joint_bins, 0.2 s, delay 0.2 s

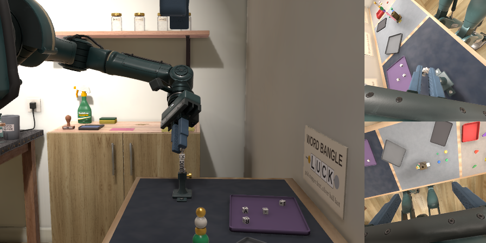R joints 130 38 -101 104 -56 97 -116, 391 -144 1059, 0 0 -100, 0 -100 0, 110. L joints 39 87 -53 99 133 -72 -147, 372 346 828, 0 -73 -69, -56 57 -60, 14. Torso joints 283. Base. Camera 410 -530 1008, -3 99 -14, 100 3 0

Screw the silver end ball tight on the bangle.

128 128 128 128 128 128 128 255 130 126 127 127 126 127 220 33 128 128 128 128
